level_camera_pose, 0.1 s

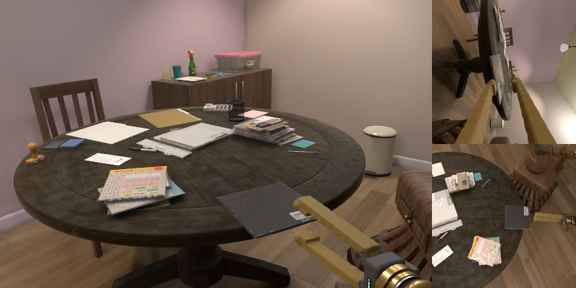R 170 378 588, -31 11 94, -3 -99 11, 50. Camera 1131, -1 33 94, 100 3 0
R543595397469511594497401511050

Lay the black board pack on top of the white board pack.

R542603399469504595499400503050
